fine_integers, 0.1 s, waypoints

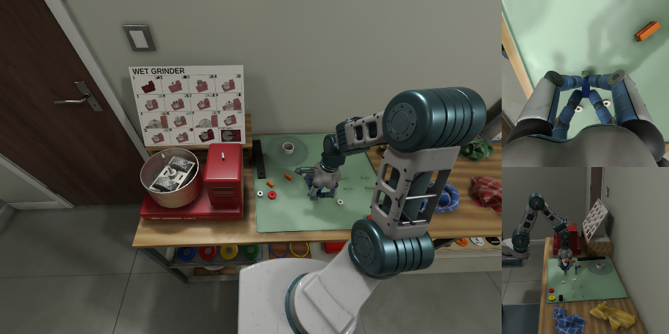R 447 -99 65, 0 0 -100, 72 -69 0, 19, tips 0 -18 157, 20 0 157, 0 20 157, -20 0 157. Base. Camera 15 163 775, 62 0 -79, -1 -100 0
44730,-9892,6497,-28877,-12339,-23,1881,0,-1814,15711,2028,0,15710,0,1967,15691,-1992,0,15663,0,0,0

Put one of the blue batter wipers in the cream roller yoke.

44732,-9898,6899,-28883,-12338,-21,397,0,-841,15197,428,0,14966,0,520,14918,-642,0,14993,29,3,7
